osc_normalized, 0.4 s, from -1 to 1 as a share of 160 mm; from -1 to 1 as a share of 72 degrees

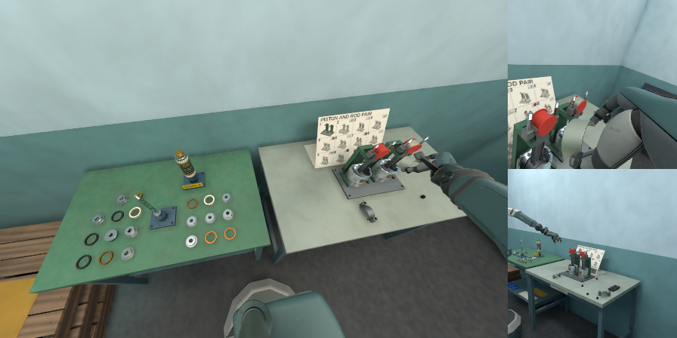R 559 478 372, 8 49 -87, 94 26 23, 33, tips 16 14 125, 15 80 125, 6 45 63. Base. Head 79 55. Camera -46 244 842, 11 56 -82, 98 -19 0

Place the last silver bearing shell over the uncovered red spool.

[0.151, 0.296, -0.134, 0.127, 0.087, -0.084, 0.63, 0.000, 0.000, 0.000, 0.000, 0.000, 0.000, 0.000, 0.000, 0.000, 0.000, 0.000, 0.000, 0.000, 0.000]
